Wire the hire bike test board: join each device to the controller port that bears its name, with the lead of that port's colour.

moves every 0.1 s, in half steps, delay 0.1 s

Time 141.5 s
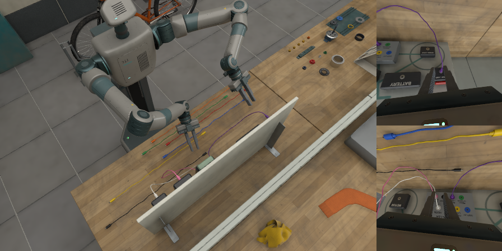C561 R502846397526570434593500536026e440749388 L584803449555571455562501578028e567738559

R365506417499540502500 L415550452501470498500
R367506419499540502500 L415552452500470500500
R367506419500540500500 L415552452500470500500
R367506419500540500500 L415552452500470500500e478524337
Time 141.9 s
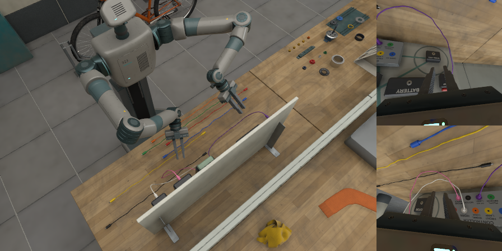C561 R481848384511570430599500516026e429749380 L571811441562571466548500588028e568739536

R366508417500538500500 L414550450500472500500
R367508419500538500500 L414550450500472500500
R367506419500538500500 L414552450500472500500
R369506420499538502500 L414552450500470500500
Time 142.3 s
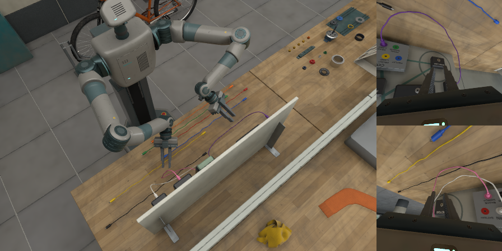C561 R460849370496571429600500494026e415749371 L558819433566571476534501594028e564743511

R369506420499540502500 L414552450500470500500e437540360
R370506421500540500500e386516464 L412552452500470500500e428528363
R370506421500538500500e378522465 L412552452500472500500e419516363
R367508421500538500500 L412550452500472500500e413512374
